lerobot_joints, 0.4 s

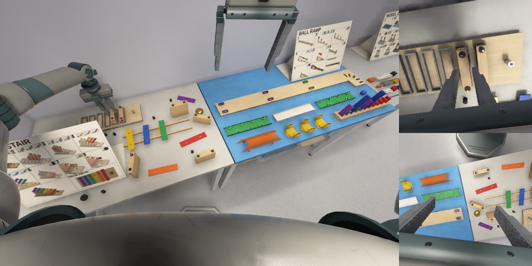R joints 112 31 -89 112 -68 95 -99, 511 -107 1268, 0 0 -100, 0 100 0, 128. L joints 68 49 -87 62 84 -70 -147, 672 504 852, 0 -1 -100, 34 -94 1, 30. Torso joints 830. Base. Head 1 58. Camera 126 3 1539, 52 1 -85, 2 -100 0
{"right_j1.pos": 111.8, "right_j2.pos": 31.3, "right_j3.pos": -88.6, "right_j4.pos": 111.6, "right_j5.pos": -68.0, "right_j6.pos": 94.8, "right_j7.pos": -98.6, "right_grip.pos": 100, "left_j1.pos": 67.5, "left_j2.pos": 49.4, "left_j3.pos": -87.3, "left_j4.pos": 61.7, "left_j5.pos": 83.9, "left_j6.pos": -70.0, "left_j7.pos": -146.9, "left_grip.pos": 23, "t1.pos": 829.7, "forward.pos": 0.0, "left.pos": 0.0, "turn_left.pos": 0.0, "pan.pos": 1.2, "tilt.pos": 58.4}

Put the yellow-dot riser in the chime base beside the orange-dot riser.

{"right_j1.pos": 111.9, "right_j2.pos": 31.4, "right_j3.pos": -88.6, "right_j4.pos": 111.5, "right_j5.pos": -68.0, "right_j6.pos": 94.9, "right_j7.pos": -98.7, "right_grip.pos": 100, "left_j1.pos": 73.3, "left_j2.pos": 49.9, "left_j3.pos": -88.1, "left_j4.pos": 76.3, "left_j5.pos": 82.0, "left_j6.pos": -76.4, "left_j7.pos": -123.9, "left_grip.pos": 34, "t1.pos": 828.7, "forward.pos": -0.1, "left.pos": -0.1, "turn_left.pos": 0.0, "pan.pos": 1.2, "tilt.pos": 58.4}
